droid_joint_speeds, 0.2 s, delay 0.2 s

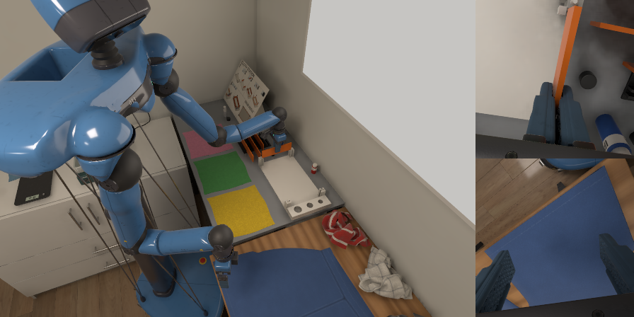R joints 6 -16 130 0 -114 -6, 320 -240 131, 0 0 -100, 0 100 0, 94. L joints 28 22 77 0 -99 -3, 516 446 91, 0 1 -100, -42 91 0, 8. Torso joints 830. Base. Camera 434 -691 1133, -8 71 -70, 100 7 -4

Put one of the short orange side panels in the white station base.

[0.00, 0.00, 0.00, 0.00, 0.00, 0.00, 0.00, 0.00, 0.00, -0.04, 0.00, 0.04, 0.00, 1.00, 0.000, 0.000, 0.000, 0.00]
